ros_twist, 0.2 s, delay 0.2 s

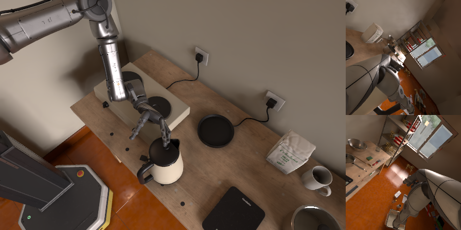R 672 55 1481, 0 0 -100, 100 0 0, 104, tips 9 -10 133, 25 112 135, 7 113 135, -11 113 131. L 416 508 1065, 55 -83 -7, -83 -56 9, 104, tips 9 10 133, 25 -112 135, 6 -113 135, -8 -112 131. Camera 723 327 1790, -37 37 -85, 73 69 -1

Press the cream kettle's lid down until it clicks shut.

right_twist: {linear: {x: 0.000, y: 0.000, z: 0.000}, angular: {x: 0.00, y: 0.00, z: 0.00}}
right_gripper: {position: 0.104}
right_thumb: {thumb_x: 0.000, thumb_y: 0.000, thumb_z: 0.000}
right_index: {index_x: 0.000, index_y: 0.000, index_z: 0.000}
right_middle: {middle_x: 0.000, middle_y: 0.000, middle_z: 0.000}
right_ring: {ring_x: 0.000, ring_y: 0.000, ring_z: 0.000}
left_twist: {linear: {x: 0.000, y: 0.001, z: -0.023}, angular: {x: 0.00, y: 0.00, z: 0.00}}
left_gripper: {position: 0.104}
left_thumb: {thumb_x: 0.000, thumb_y: 0.000, thumb_z: 0.000}
left_index: {index_x: 0.000, index_y: 0.000, index_z: 0.000}
left_middle: {middle_x: 0.000, middle_y: 0.000, middle_z: 0.000}
left_ring: {ring_x: 0.000, ring_y: 0.000, ring_z: 0.000}
